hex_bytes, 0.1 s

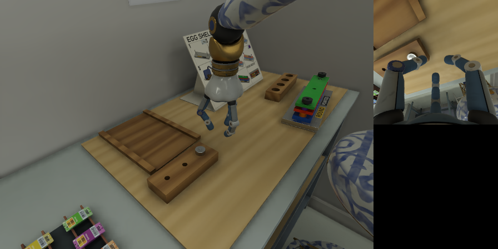R 79 318 467, 0 100 1, 99 0 -16, 42, tips 0 -29 147, 25 14 147, -25 14 146. Base. Camera 425, -3 55 83, 100 5 0

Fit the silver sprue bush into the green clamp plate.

7B277B8197F87F6726B4B800800800800800800800800800800800800
